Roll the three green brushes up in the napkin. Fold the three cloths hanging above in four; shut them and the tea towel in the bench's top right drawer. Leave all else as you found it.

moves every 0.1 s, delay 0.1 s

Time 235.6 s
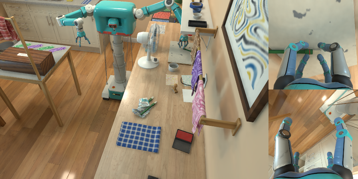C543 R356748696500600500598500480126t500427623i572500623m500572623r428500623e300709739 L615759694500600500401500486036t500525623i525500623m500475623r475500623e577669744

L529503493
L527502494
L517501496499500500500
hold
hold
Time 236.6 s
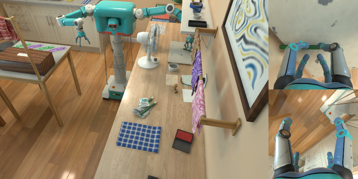C543 R356748696500600500598500480126t500427623i572500623m500572623r428500623e300709739 L629763690500600499401500486034t500524623i523500623m500476623r477500623e579680734

L501510501t500500501i500500501m500500501r500500501
L501504501t500497499i495500498m500505498r505500498
Lt500500501i501500501m500499501r499500501
hold
Lr497500501
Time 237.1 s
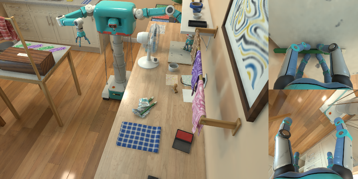C543 R356748696500600500598500480126t500427623i572500623m500572623r428500623e300709739 L630767690500600499401500486028t500521623i520500623m500479623r480500623e579682732

Li501500500m500500501r499500500
L500500500m500501500r499500500
L500501500
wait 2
Lt500495500i495500500m500505500r504500500
hold
Lt500494500i495500500m500505500r504500500
L500501501t500495500i495500500m500505500r505500500
Lt500498500i495500500m500501500r505500500
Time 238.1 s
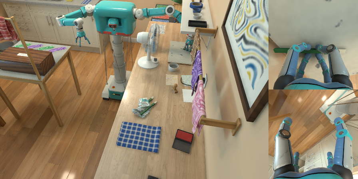C543 R356748696500600500598500480126t500427623i572500623m500572623r428500623e300709739 L630767690500600499401500486020t500517623i517500623m500483623r482500623e579683732

Lt500497498i496500498m500504498r503500498
Lt500494496i492500495m500509495r508500495
Lt500491495i488500493m500514493r512500493
Lr512500494
hold
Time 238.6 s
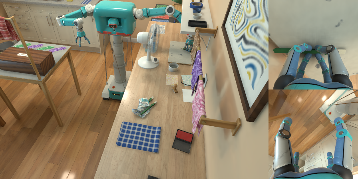C543 R356748696500600500598500480126t500427623i572500623m500572623r428500623e300709739 L630768690500600499401500486015t500514622i514500622m500485622r485500622e579682732

Lr511500495
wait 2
L500496500
L500493500
L501490501
L498488502
L488484503
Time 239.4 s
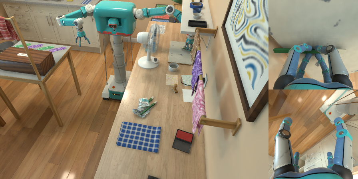C543 R356748696500600500598500480126t500427623i572500623m500572623r428500623e300709739 L630765691500600500401500486015t500514622i514500622m500485622r485500622e579681733

L477481505
L469481508
L463484510
L458487510e493476527
L455489510
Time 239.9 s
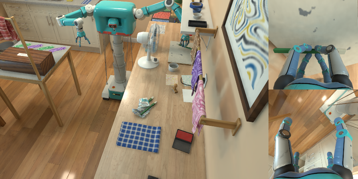C543 R356748696500600500598500480126t500427623i572500623m500572623r428500623e300709739 L615757694501600499401501486015t500514622i514500622m500485622r485500622e577669743

L456489511
L458489511
L459487510
L462484509
L466481508
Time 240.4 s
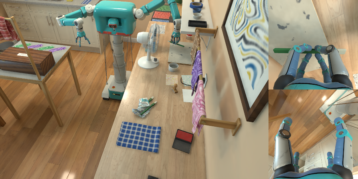C543 R356748696500600500598500480126t500427623i572500623m500572623r428500623e300709739 L592751699501600499401501486015t500514622i514500622m500485622r485500622e571657756

L468477508
L471472506
L473468505e488490518
L475465504e489492518
L478465503e489493516
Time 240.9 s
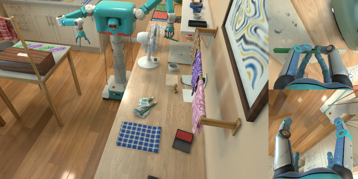C543 R356748696500600500598500480126t500427623i572500623m500572623r428500623e300710739 L576737702501600499401501486015t500514622i514500622m500485622r485500622e564650765

L486477502
L495491501
hold
hold
hold
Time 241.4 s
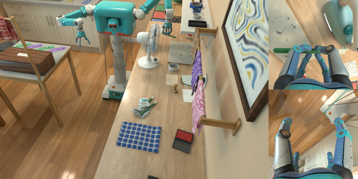C543 R356748696500600500598500480126t500427623i572500623m500572623r428500623e300710739 L571729702500600499401500486015t500514622i514500622m500485622r485500622e561647770

hold
R500497500 L500498500
R500493500e500494500 L500494500e500494498
R500488501e500488501 L500488501e500487498
R500483501e500483501 L501483501e500481498
R500479501e500480500 L501478501e500478499
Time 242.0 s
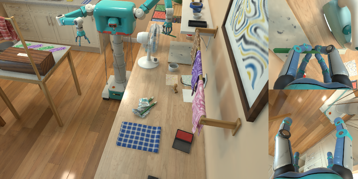C543 R356745696500600500598500480126t500427623i572500623m500572623r428500623e300707739 L571726702500600499401500486015t500514622i514500622m500485622r485500622e561645769

R500474500e500477500 L500474501e499477500
R500471500e500475499 L500471501e498477501
R500474501e500478500 L500474501e499478500
R501478501e500480500 L500478500e500479499
R501478500e500479500 L500478500e500479498
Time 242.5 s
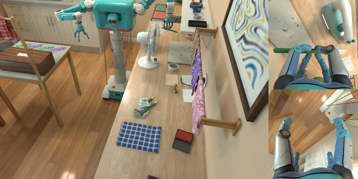C543 R356732696500600500598500480126t500427623i572500623m500572623r428500623e300695739 L571713703500600499401500486015t500514622i514500622m500485622r485500622e560633770

R500479500e500480500 L500479500e501480498
R500479501e500480501 L500479501e501479499
R500478501e500479501 L500478501e500478499
R500477501e500478500 L500477501e500478499
R500477500e500479500 L500478500e500478499
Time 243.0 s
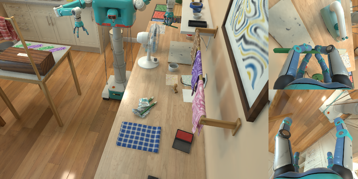C543 R356721696500600500598500480126t500427623i572500623m500572623r428500623e301683739 L571702702500600499401500486015t500514622i514500622m500485622r485500622e560621769

R500478500e500479500 L500478500e500478498
R500478500e500479500 L500478501e500478499
R500476501e500478500 L500476501e500477500
R500476501e500477500 L500476501e500477499
R500477501e500478500 L500477501e500477498
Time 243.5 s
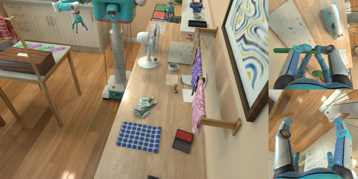C543 R356709696500600500598500480126t500427623i572500623m500572623r428500623e301672739 L571691702500600499401500486015t500514622i514500622m500485622r485500622e560609769

R500478500e500479501 L500478500e500477498
R500482500e500481501 L500482500e501478497
R500487501e500486501 L500487501e501484497
R500493501e500493501 L500493501e500492498
L500497501
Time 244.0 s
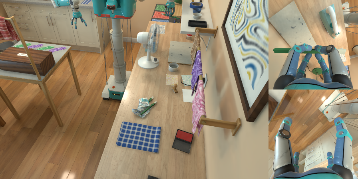C543 R356699696500600500598500480126t500427623i572500623m500572623r428500623e301661740 L571681702500600499401500486015t500514622i514500622m500485622r485500622e560597769

hold
hold
L499495500
L492481496497498501500e505509513
L484465492493495502500e511520523
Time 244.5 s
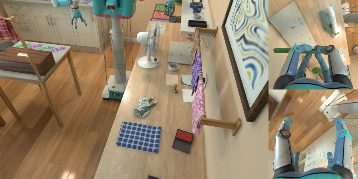C543 R356699696500600500598500480126t500427623i572500623m500572623r428500623e301661740 L571679702500600499401500486015t500514622i514500622m500485622r485500622e560597769

L481458491491493503500e512523522
L481458491492493503500e509518514
L481460488492494503500e509516505
L481463484491494503500e512518499
L484469480489494505500e515520495
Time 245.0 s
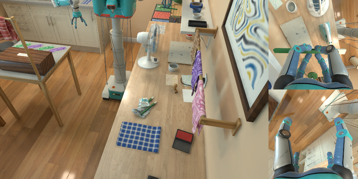C543 R356699696500600500598500480126t500427623i572500623m500572623r428500623e301661740 L560658696497598483404493475015t500514622i514500622m500485622r485500622e565607777

L487476477487496506500e515520492
L488480474485496506500e511514491
L489483472485496506500e507507492
L489483471485496505500e505504491
L489484471485496505500e504503491
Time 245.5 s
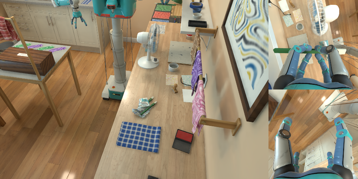C543 R356699696500600500598500480126t500427623i572500623m500572623r428500623e301661740 L553647681490590459407476471015t500514622i514500622m500485622r485500622e571615773

L489484470485496506500
L489484470485496506500
L489484471485496506500i488500494
L489484471485496505500
L489485470485496505500
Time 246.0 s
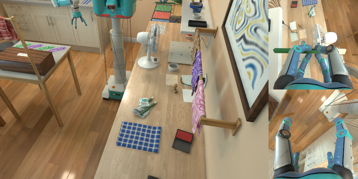C543 R356699696500600500598500480126t500427623i572500623m500572623r428500623e301661740 L547638664485574435413459473015t500514622i514500622m500485622r485500622e573616768

L489485470485496506500
L490486468485497506500
L490487467485499505500
L490487466485499505500
L491488466486499505500
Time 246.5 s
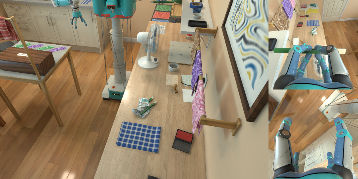C543 R356699696500600500598500480126t500427623i572500623m500572623r428500623e301661740 L541631646482552417419444482015t500514622i514500622m500485622r485500622e575616759

L491488466486499505500
L491488465485499505500
L491488466485499505500
L491488466485499505500
L491488465486499505500
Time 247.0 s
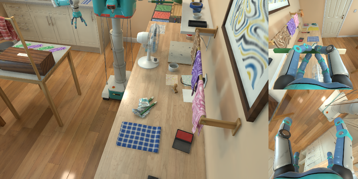C543 R356699696500600500598500480126t500427623i572500623m500572623r428500623e301661740 L536625627480527406425434497015t500514622i514500622m500485622r485500622e576618745

L492489468487499505500
L495492480491499503500
hold
L500497502
hold
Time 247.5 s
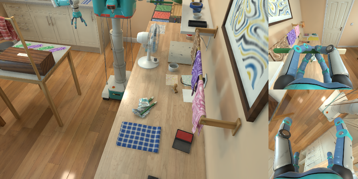C543 R356699696500600500598500480126t500427623i572500623m500572623r428500623e301661740 L533621615480511403429430506015t500514622i514500622m500485622r485500622e576623732

hold
B504500500
B513500500
B524500500
B534500500
